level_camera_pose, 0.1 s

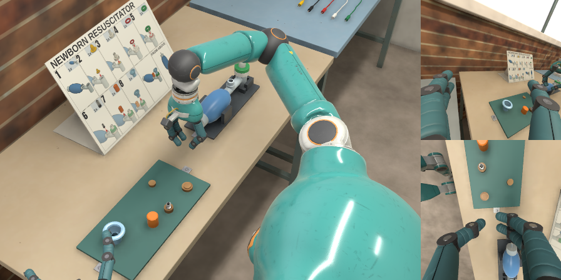R -51 949 938, 0 100 1, -85 -1 53, 18, tips 0 -18 145, 12 16 146, -12 17 147. L -247 846 533, -50 7 86, 85 -15 51, 126, tips 0 75 145, 12 -74 147, -12 -74 147. Base. Camera 1919, 1 71 70, 100 -1 0
R487737485500600501415499553018t500500500i500500500m500500500 L438711383450507586585485551126t500500500i500500500m500500500 B500500500

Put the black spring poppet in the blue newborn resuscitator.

R482739473499600500415499553017 L438712383450507586585485551126
